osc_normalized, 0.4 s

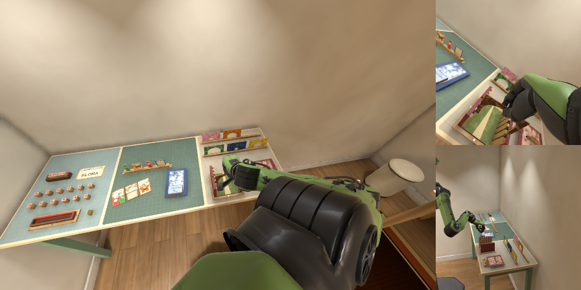R 331 -325 196, 8 -8 -99, 88 -47 11, 0, tips 15 40 124, 23 53 125, 6 52 125, -10 43 56. Base. Head -43 49. Camera 107 -54 784, 48 -45 -76, -68 -73 0

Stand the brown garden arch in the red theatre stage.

[0.005, 0.002, -0.045, 0.015, 0.005, -0.007, 1.00, 0.000, 0.000, 0.000, 0.000, 0.000, 0.000, 0.000, 0.000, 0.000, 0.000, 0.000, 0.000, 0.000, 0.000, 0.000, 0.000, 0.000]
